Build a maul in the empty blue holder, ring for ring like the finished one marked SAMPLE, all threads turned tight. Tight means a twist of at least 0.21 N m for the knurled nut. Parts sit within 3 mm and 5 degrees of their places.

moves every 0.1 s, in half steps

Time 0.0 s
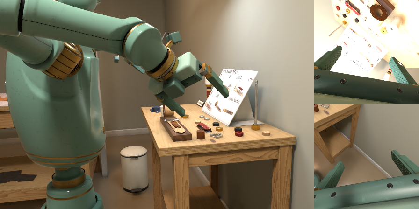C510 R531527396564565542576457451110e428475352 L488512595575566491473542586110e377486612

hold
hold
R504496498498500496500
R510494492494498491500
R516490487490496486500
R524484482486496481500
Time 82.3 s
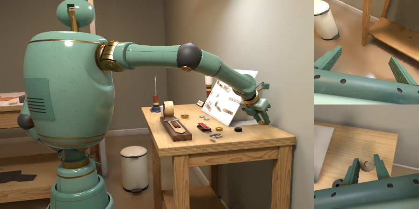C510 R616570521551579533555500416033e531500470 L402652623565554554558512419110e341568554

R448424566500482500500
R446428574502480501500
R443430575501478503500
R443428575499478502500
R443428575500478500500
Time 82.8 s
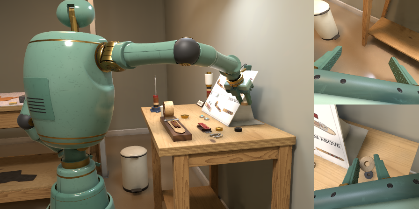C510 R601552540545580541569499427033e528495465 L402652623565554554558512419110e341568554

R442430576502478501500
R439434577502478501500
R438436579501478503500
R437440580499478502500
R437442583500478500500
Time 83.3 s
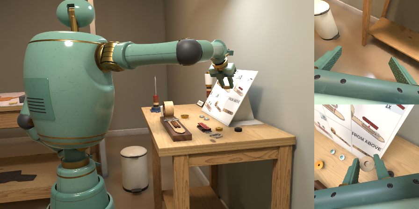C510 R586535559536580549581499442033e531495469 L402652623565554554558512419110e341568554

R434446584502476501500
R433452585502476501500
R431458586500476500500
R429462588500476500500e525504560
R428468589502474501500e523500566
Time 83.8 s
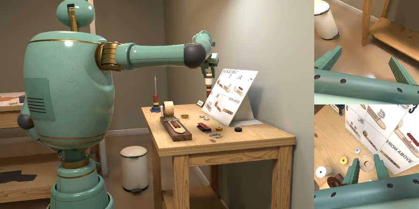C510 R569525579525580555591500458033e537498481 L402653623565554554558512419110e341568554

R427474591502474501500e521500569
R427480591500474500500
R426484590500474500500
R426488590500474500500
R426490590502474501500
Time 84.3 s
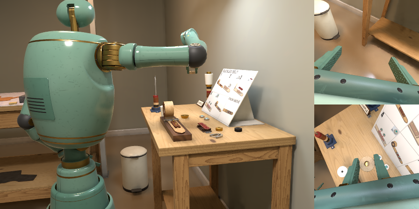C510 R549519605510580559599500483033e541499501 L402653623565554554558512419110e341568554

R426492590502474501500
R427494588500474500500
R427496588501474498500
R424498589503474499500
R424498589502474501500
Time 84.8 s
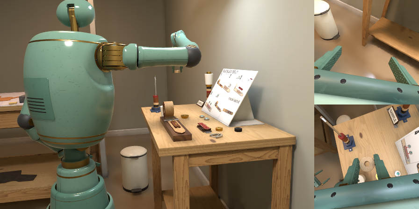C510 R529519628496580560600500507033e539499525 L402653623565554554558512419110e341568554

R425500587500474500500
R425502587500474500500
R425502587503474499500
R427502588503474499500
R429504585502476501500
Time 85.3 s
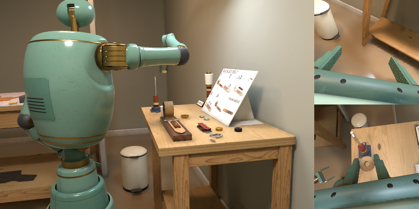C510 R510519651482580557595500531033e530497549 L402653623565554554558512419110e341568554

R433504578500478500500
R447504561501482498500
R466502540503488499500
R485500519
hold
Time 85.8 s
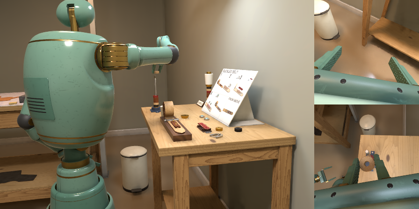C510 R500520663475579555591500541033e519496563 L402653623565554554558512419110e341568554

R500500500500500500500
hold
hold
R496500514
R491502528
R486508536
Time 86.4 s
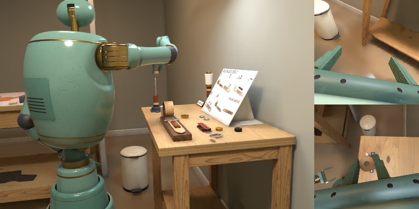C510 R499520665475580555591500542033e516495566 L402652623565554554558512419110e341568554

R487512534
R490516522
R495518511
R498518503
R498514499
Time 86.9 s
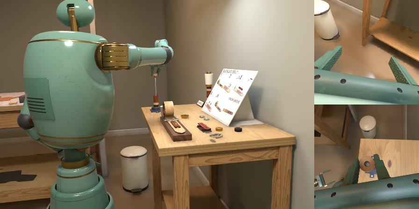C510 R497525671475580555591500541033e511496570 L402653623565554554558512419110e341568554

R499508497
hold
hold
hold
R500516500
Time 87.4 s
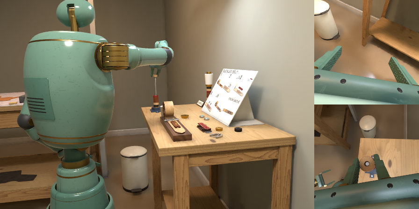C510 R497526671475580555591500541033e511497570 L402653623565554554558512419110e341568554

R500536500
R500560500
R498576499
R498588499
R499588497
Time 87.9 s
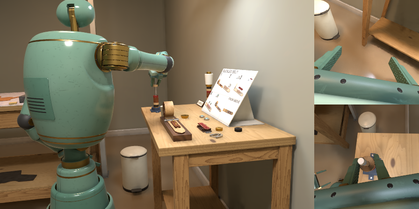C510 R497545671475580555591500541033e511506569 L402653623565554554558512419110e341568554

R499580497
R499568497
R498544499
R498522499
R500506500
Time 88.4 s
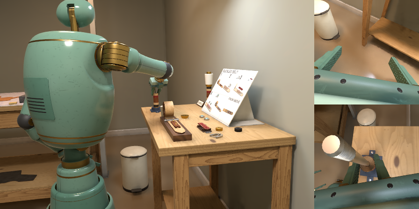C510 R497556671475579556591500541033e510514568 L402652623565554554558512419110e341568554

hold
hold
R498504499498500499521
R498502499
hold
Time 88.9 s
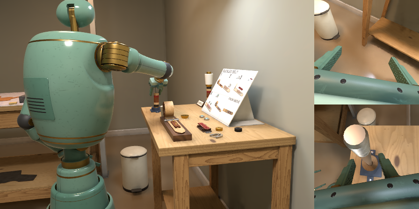C510 R497557671475580555591500541054e510514568 L402653623565554554558512419110e341568554

R501494498
R507486486
R513478470
R525470449
R533462429
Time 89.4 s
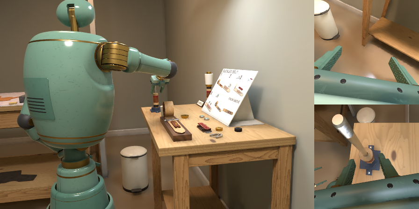C510 R500552663476580555591499541054e516513563 L402653623565554554558512419110e341568554

R541464410501502503500
R545470400499504502500e568504406
R547476397499504502500
R547476397499504502500
R548480395499506502500
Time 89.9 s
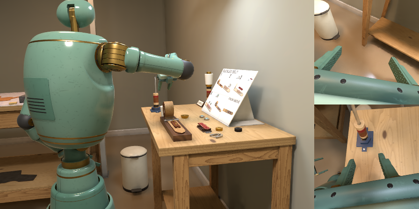C510 R512545638478579557593499537054e533513538 L402652623565554554558512419110e341568554

R550482396499508502500
R556486398499510502500
R560492400497514501500
R564496401497516501500
R566502402499520502500
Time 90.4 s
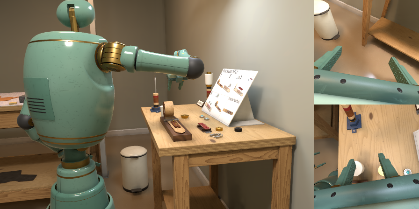C510 R527543612485580559597500526054e540511511 L402653623565554554558512419110e341568554

R569506404500522500500
R572512406500524500500
R574516408497526501500
R574520410497528501500
R573524412498526499500
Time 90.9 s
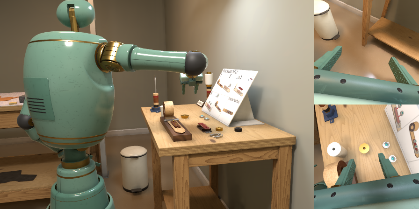C510 R546547588498580560600500503054e537506486 L402652623565554554558512419110e341568554

R573530412500524500500
R573532412500524500500
R573534412498522499500
R572536414498520499500
R571538412500520500500
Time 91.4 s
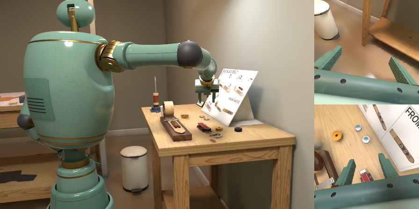C510 R565556566510580559599500483054e531498470 L402652623565554554558512419110e341568554

R569540414500520500500
R569542414498518499500
R568544416498518499500
R568544416498518499500
R566544416500516500500
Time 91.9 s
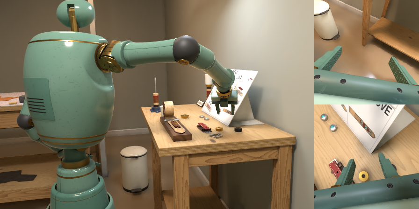C510 R582566546519580557595500468054e528494465 L402652623565554554558512419110e341568554

R562542421498514499500
R548532439498512499500
R531522461498508499500
R515510481500504500500
R504504493
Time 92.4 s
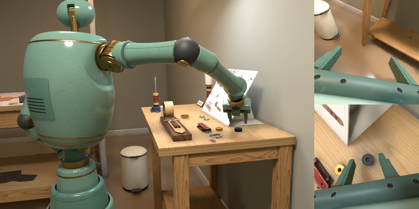C510 R593573532524580555592500460054e528495465 L402652623565554554558512419110e341568554

hold
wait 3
R499498502
hold
hold
hold
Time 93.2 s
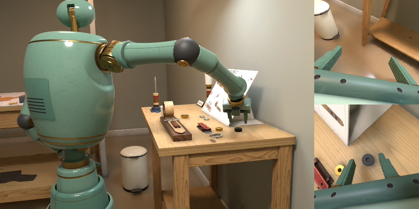C510 R593573533524580555592500460054e528495465 L402652623565554554558512419110e341568554

R501512506
R504526512
R504538515
R504542512
R503532507
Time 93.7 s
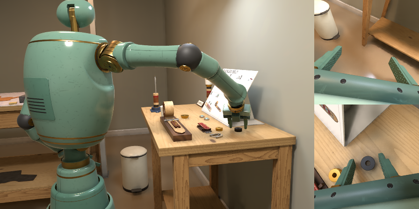C510 R594581536523580555592500460054e531500469 L402653623565554554558512419110e341568554

R501518503498500499468
hold
hold
R500498500
hold
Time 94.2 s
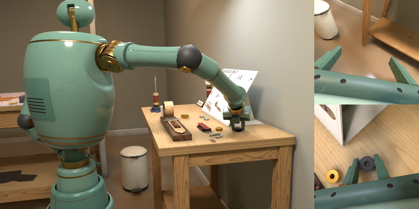C510 R594583536524581554592500460033e531501470 L402653623565554554558512419110e341568554

hold
R500484500
R498464503
R487440516502498501500
R476422532502494501500
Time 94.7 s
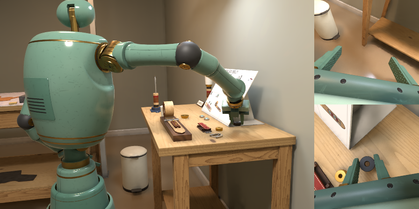C510 R593576537524580555592500461033e530498467 L402652623565554554558512419110e341568554

R465418549500490500500
R458420563500488500500
R452424569502488501500
R451422570502488501500
R452424569500486500500
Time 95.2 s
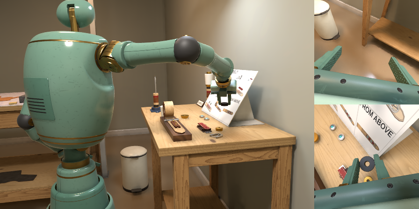C510 R581553554518580557596500471033e529494466 L402652623565554554558512419110e341568554

R451424570500486500500
R449426572502486501500
R447430575501486503500
R444434576499486502500
R445436579500486500500e526518551
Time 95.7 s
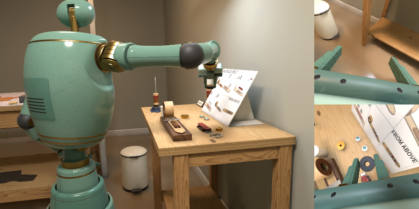C510 R569537571511581558598500482033e533498473 L402652623565554554558512419110e341568554

R441442581500486500500e527512561
R440446583502484501500
R436456585502484501500
R437460588501484498500
R435468589501484498500
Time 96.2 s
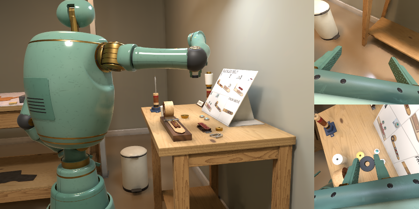C510 R551523594502580559600500497033e539502492 L402652623565554554558512419110e341568554

R434474591500482500500
R433482590502482501500
R433486590502482501500
R433490590500484500500
R432492591500484500500
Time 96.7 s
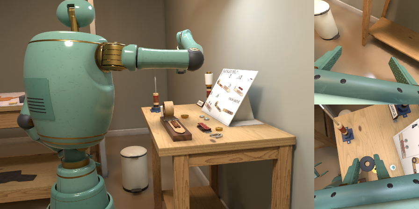C510 R534519618492581559599500513033e541502516 L402652623565554554558512419110e341568554

R432496591501484498500
R433496590503482499500
R433498590503482499500
R433500590502482501500
R433504590500484500500
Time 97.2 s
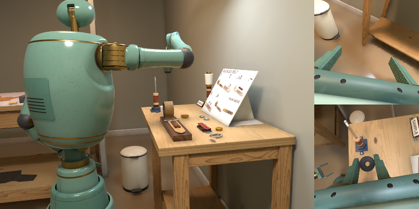C510 R516519642483581557596501528033e534501541 L402653623565554554558512419110e341568554

R433506590501484498500
R435506586503484499500
R439506580503484499500
R453504563503488499500
R469502542
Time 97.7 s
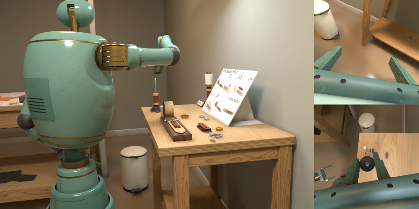C510 R501520661476580554591500541033e520498562 L402653624565554554558512419110e341568554

R487500520500498500500
R497500505500498500500
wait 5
R501500498
hold
hold
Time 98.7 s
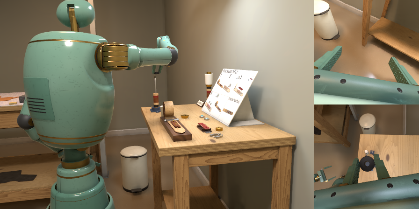C510 R500521663475580554591500541033e518498564 L402653623565554554558512419110e341568554

hold
R494498513
R489498527
R486502536
R485506533
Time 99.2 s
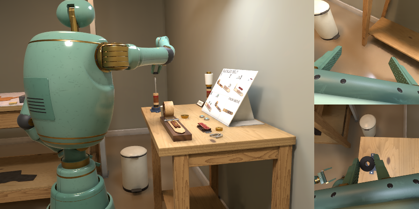C510 R498521669475580554591501542033e513496568 L402653624565554554558512419110e341568554

R488512521
R493516510
R498518503
R500516500
hold
